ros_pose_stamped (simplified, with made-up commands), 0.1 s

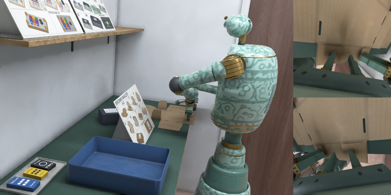R 341 -244 852, -8 43 -90, 18 -88 -44, 39. L 323 -145 852, 9 -42 -90, 17 -89 43, 40. Base. Camera -123 1699 1499, 37 -89 -27, -91 -41 8
right_pose: {position: {x: 0.3414, y: -0.2441, z: 0.8520}, orientation: {x: -0.970, y: -0.097, z: 0.016, w: 0.224}}
right_gripper: {position: 0.0389}
left_pose: {position: {x: 0.3229, y: -0.1451, z: 0.8522}, orientation: {x: 0.971, y: 0.094, z: 0.023, w: 0.217}}
left_gripper: {position: 0.0401}
base: {forward: 0.0000, left: 0.0000, turn_left: 0.000}

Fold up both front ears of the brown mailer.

right_pose: {position: {x: 0.3413, y: -0.2449, z: 0.8517}, orientation: {x: -0.972, y: -0.097, z: 0.016, w: 0.215}}
right_gripper: {position: 0.0397}
left_pose: {position: {x: 0.3226, y: -0.1441, z: 0.8509}, orientation: {x: 0.973, y: 0.094, z: 0.021, w: 0.212}}
left_gripper: {position: 0.0402}
base: {forward: -0.0001, left: 0.0000, turn_left: 0.000}
